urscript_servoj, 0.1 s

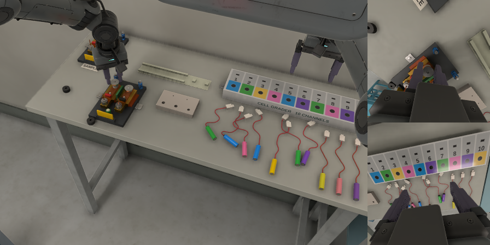R joints -9 2 -14 102 -4 -93 19, 367 -154 185, 0 0 -100, 0 -100 0, 94. L joints -21 42 -12 88 -38 -44 100, 259 424 65, 9 7 -99, 63 -77 0, 26. Torso joints 751. Base. Camera -435 -39 819, 61 20 -77, 33 -94 2
servoj([-0.1543, 0.0363, -0.2530, 1.7864, -0.0700, -1.6279, 0.3252]) # right
rq_move(0) # right
servoj([-0.3663, 0.7395, -0.2163, 1.5361, -0.6614, -0.7604, 1.7431]) # left
rq_move(183) # left
set_torso([0.751])
set_base([0.000, 0.000, 0.0000])

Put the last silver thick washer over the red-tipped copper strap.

servoj([-0.3660, 0.7361, -0.2238, 1.5314, -0.6421, -0.7615, 1.7357]) # left
rq_move(193) # left
